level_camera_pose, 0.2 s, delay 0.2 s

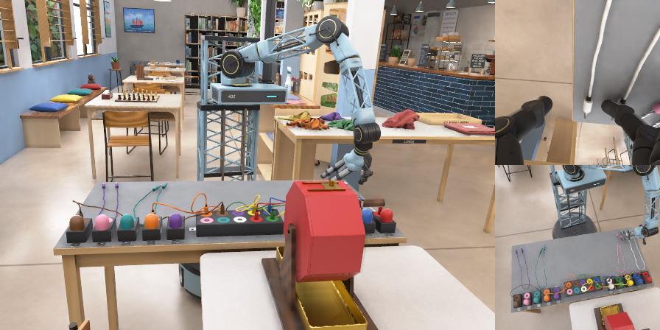R 495 588 1654, -1 91 42, -99 5 -13, 74, tips 0 -50 175, 30 125 157, 0 47 178, -30 125 157. Base. Camera 614, 1 31 95, 100 -4 0
R624647663499591542401505487074t500500500i500500500m500500500r500500500 B500500500

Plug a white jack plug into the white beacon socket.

R619647663499591542401505487075t500499500i500500501m500501500
